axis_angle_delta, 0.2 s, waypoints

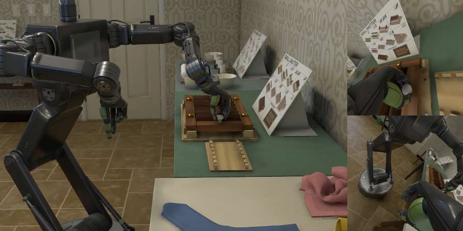R 424 -281 150, 0 0 -100, -54 84 0, 26, tips 15 26 124, 23 68 126, 7 67 125, -10 41 66, -21 39 60. L 559 225 79, -1 -1 -100, -46 -89 1, 23, tips 16 -27 124, 24 -64 126, 6 -65 125, -10 -40 61, -21 -40 55. Base. Camera 1229 -1243 588, -49 82 -30, 86 51 -2

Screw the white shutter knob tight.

right position: 0.1 0.1 0.1; rotation: -0.32 -0.15 -0.93 0.2; gripper: 2.5; thumb: 0.0 0.0 0.0; index: 0.0 0.0 0.0; middle: 0.0 -0.1 0.0; ring: 0.0 0.0 -0.1; little: 0.0 0.0 0.0
left position: -0.1 0.2 0.0; rotation: 0.00 -0.02 -1.00 23.0; gripper: 0.8; thumb: 0.0 -1.3 -0.3; index: -0.1 0.6 -0.1; middle: 0.0 0.5 -0.1; ring: 0.0 0.0 -0.3; little: 0.0 0.0 -0.2
base: 0.0 -0.1 0.0
